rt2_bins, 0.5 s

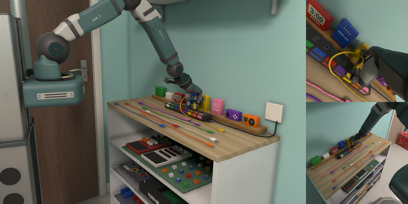R 680 109 41, 9 -4 -100, 97 22 8, 4, tips 18 33 106, 18 60 108, 6 45 63. Base. Camera 89 -1000 376, 31 92 -24, 95 -32 1

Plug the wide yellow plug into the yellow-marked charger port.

0 128 125 128 128 128 128 255 128 128 128 128 128 128 128 128 128 128 128 128
